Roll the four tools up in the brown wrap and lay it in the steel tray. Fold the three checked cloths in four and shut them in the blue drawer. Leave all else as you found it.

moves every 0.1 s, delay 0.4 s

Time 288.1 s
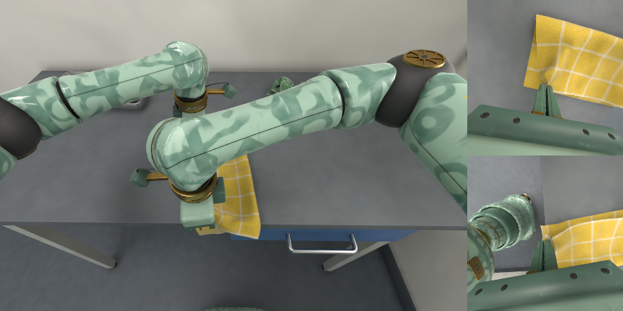C552 R485606292501600500486501599001e555541308 L478606344500600500514500401002e417553304 E500552

hold
hold
hold
R499500500 L498500500
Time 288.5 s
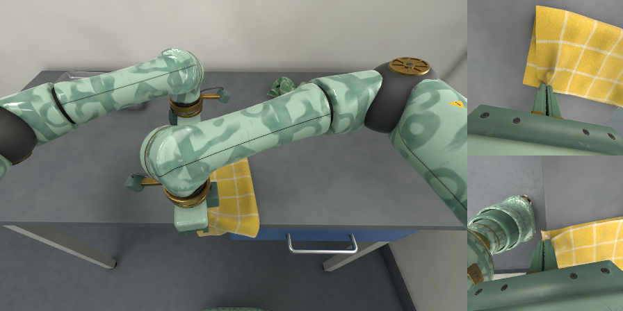C552 R483608291500600500486500599001e553542308 L476608344500600500514500401002e416554303 E500552

R497501499 L496500500
R496502499 L495501500
R496502499 L495501500
hold
R499501499
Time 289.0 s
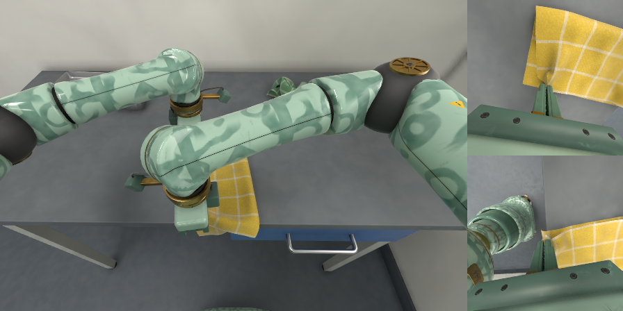C552 R483608292500600500486500599001e553542308 L475608344500600500514500401002e416554303 E500552

hold
hold
R500499497500500500512 L500499501500500500512
R501499495500500500527 L499499504500500500528
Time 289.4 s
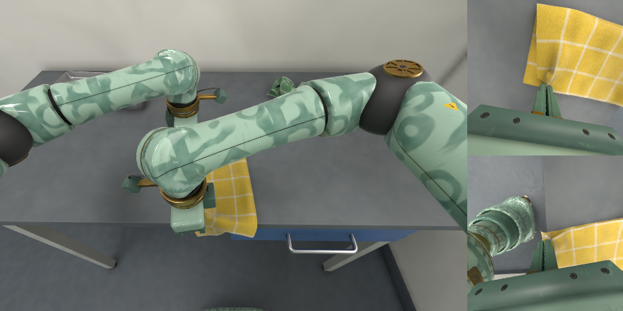C552 R482609291500600500486500599001e552543308 L474609344500600500514500401002e414554303 E500552

R501499493 L499499507
R501499493 L499499508
R501496494 L499496506
R501490497500500500507e500496500 L499490503500500500510
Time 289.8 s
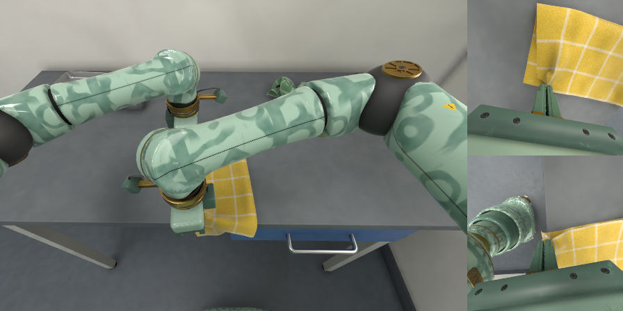C552 R481609291500600500486500599004e552543308 L474609344500600500514500401010e415554303 E500552

R500478499 L500478500
R502468500500501500500 L500469499501500500500
R513467503500505500500 L500472497503500501500
R526471508500510500500 L500481494505500501500
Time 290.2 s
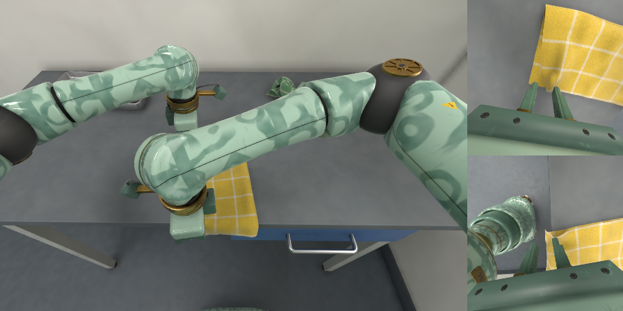C552 R482609288500600500486500599028e551542308 L473608347500600500514500401030e416554303 E500552

R535475512500514500500 L501485492506500501500e491495497
R539477513500516500500 L501485490507500501504
R542483513500516500500 L501487487507500501500
R545489514500515499500e548491492 L500490485507501501503
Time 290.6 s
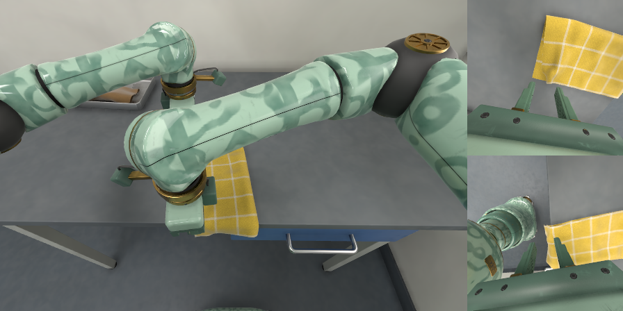C552 R484598289500600500489500599035e554534308 L473598347500600502514502401040e415548304 E500552

R547495515499515499500e549499490 L501493484507501501500
R547498515499516499500e549501487 L500495483507500501500
R547500515500516499500e547501484 L500497482507500501500
R547500515500516499500e545498480 L500496483507500501503
